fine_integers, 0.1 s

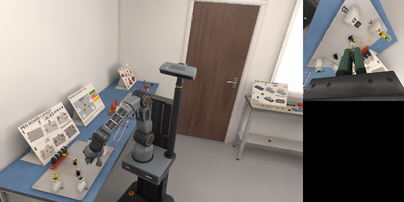R 449 -136 191, 15 -39 -91, 90 -32 29, 10. Base. Camera 1106 553 987, -82 -40 -41, -47 88 7
44879,-13644,19102,22570,15109,-1392,989,0,0,0

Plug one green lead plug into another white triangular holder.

48182,-10622,16362,20799,15154,-5288,0,1,-1,-1
